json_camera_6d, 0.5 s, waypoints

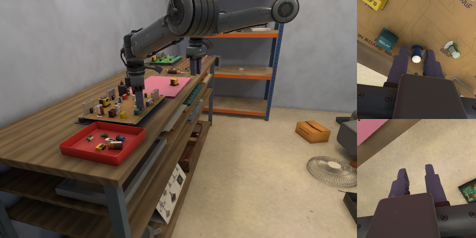R 85 -230 1084, 3 91 42, 63 -34 69, 28. L -155 -60 887, 3 90 43, -19 -41 89, 28. Base. Camera 1127, -3 -90 -43
{"right": {"position": [0.085, -0.230, 1.084], "rotation": [-0.773, -0.245, 0.585, 0.633, -0.341, 0.695], "gripper": 0.028}, "left": {"position": [-0.155, -0.060, 0.887], "rotation": [-0.982, 0.109, -0.157, -0.188, -0.414, 0.890], "gripper": 0.028}, "base": [0.000, 0.000, 0.000]}

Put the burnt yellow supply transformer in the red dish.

{"right": {"position": [0.085, -0.230, 1.084], "rotation": [-0.773, -0.245, 0.585, 0.633, -0.340, 0.695], "gripper": 0.028}, "left": {"position": [-0.173, -0.086, 0.880], "rotation": [-0.990, 0.084, -0.111, -0.137, -0.421, 0.897], "gripper": 0.054}, "base": [0.000, 0.000, 0.000]}
